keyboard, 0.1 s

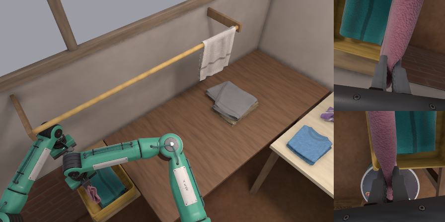R -392 998 434, -5 100 4, 72 1 70, 9. L -505 1000 571, 5 100 -5, -72 0 -69, 8. Base. Camera 1258, -3 76 65, 100 4 0

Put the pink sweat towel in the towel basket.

R> a3 f2 e2 j1 x4 L> a1 f2 w2 e2 x3
